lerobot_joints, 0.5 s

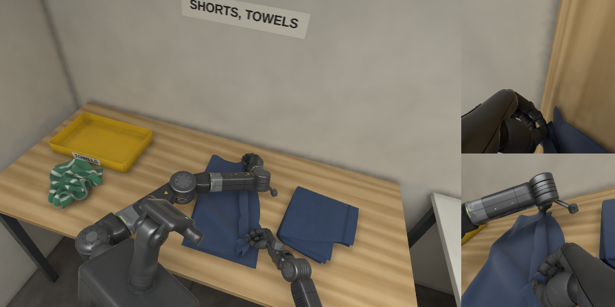R joints 86 63 -68 119 110 -37 39, 478 -80 51, -33 78 -54, 92 39 0, 0, tips 16 48 120, 17 62 125, 3 58 124, -13 56 122, -28 57 109. L joints 109 -2 -99 39 31 -86 45, 782 154 36, 7 73 -68, -95 -15 -26, 0, tips 19 -47 121, 22 -60 126, 4 -50 122, -13 -50 122, -28 -52 109. Torso joints 106. Base. Camera -36 -334 1010, 59 42 -69, 64 -77 8
{"right_j1.pos": 85.7, "right_j2.pos": 62.9, "right_j3.pos": -67.5, "right_j4.pos": 118.5, "right_j5.pos": 110.2, "right_j6.pos": -37.1, "right_j7.pos": 38.6, "right_grip.pos": 0, "right_thumb_x.pos": 16.0, "right_thumb_y.pos": 47.9, "right_thumb_z.pos": 120.2, "right_index_x.pos": 16.7, "right_index_y.pos": 62.3, "right_index_z.pos": 125.3, "right_middle_x.pos": 3.2, "right_middle_y.pos": 58.4, "right_middle_z.pos": 124.5, "right_ring_x.pos": -12.5, "right_ring_y.pos": 55.6, "right_ring_z.pos": 122.3, "right_little_x.pos": -28.0, "right_little_y.pos": 56.6, "right_little_z.pos": 109.5, "left_j1.pos": 109.4, "left_j2.pos": -2.1, "left_j3.pos": -98.7, "left_j4.pos": 39.3, "left_j5.pos": 31.1, "left_j6.pos": -86.2, "left_j7.pos": 44.9, "left_grip.pos": 0, "left_thumb_x.pos": 19.1, "left_thumb_y.pos": -46.8, "left_thumb_z.pos": 121.4, "left_index_x.pos": 21.6, "left_index_y.pos": -60.1, "left_index_z.pos": 126.2, "left_middle_x.pos": 4.1, "left_middle_y.pos": -50.2, "left_middle_z.pos": 122.4, "left_ring_x.pos": -12.6, "left_ring_y.pos": -50.5, "left_ring_z.pos": 121.6, "left_little_x.pos": -27.6, "left_little_y.pos": -52.2, "left_little_z.pos": 108.9, "t1.pos": 105.9, "forward.pos": 0.0, "left.pos": 0.0, "turn_left.pos": 0.0}

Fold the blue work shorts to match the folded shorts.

{"right_j1.pos": 85.0, "right_j2.pos": 63.3, "right_j3.pos": -67.2, "right_j4.pos": 118.1, "right_j5.pos": 111.2, "right_j6.pos": -37.3, "right_j7.pos": 37.2, "right_grip.pos": 0, "right_thumb_x.pos": 20.1, "right_thumb_y.pos": 73.4, "right_thumb_z.pos": 104.8, "right_index_x.pos": 19.5, "right_index_y.pos": 39.3, "right_index_z.pos": 116.2, "right_middle_x.pos": 4.3, "right_middle_y.pos": 49.6, "right_middle_z.pos": 120.5, "right_ring_x.pos": -12.4, "right_ring_y.pos": 54.7, "right_ring_z.pos": 122.0, "right_little_x.pos": -27.9, "right_little_y.pos": 57.0, "right_little_z.pos": 109.5, "left_j1.pos": 108.4, "left_j2.pos": -5.8, "left_j3.pos": -99.3, "left_j4.pos": 32.7, "left_j5.pos": 30.8, "left_j6.pos": -84.4, "left_j7.pos": 42.3, "left_grip.pos": 0, "left_thumb_x.pos": 20.3, "left_thumb_y.pos": -76.2, "left_thumb_z.pos": 103.4, "left_index_x.pos": 19.7, "left_index_y.pos": -35.5, "left_index_z.pos": 115.7, "left_middle_x.pos": 4.6, "left_middle_y.pos": -45.8, "left_middle_z.pos": 119.8, "left_ring_x.pos": -12.6, "left_ring_y.pos": -50.9, "left_ring_z.pos": 121.6, "left_little_x.pos": -27.5, "left_little_y.pos": -52.1, "left_little_z.pos": 108.9, "t1.pos": 105.9, "forward.pos": 0.1, "left.pos": -0.1, "turn_left.pos": 0.0}
